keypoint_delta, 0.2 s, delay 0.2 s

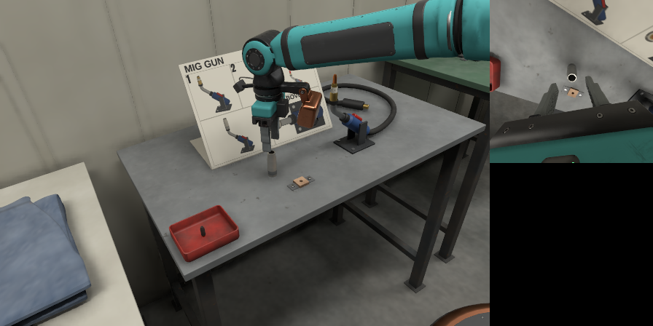R 28 468 775, 1 100 0, 39 0 92, 52. Camera 577, -5 57 82, 100 8 0

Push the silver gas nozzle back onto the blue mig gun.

R499561500
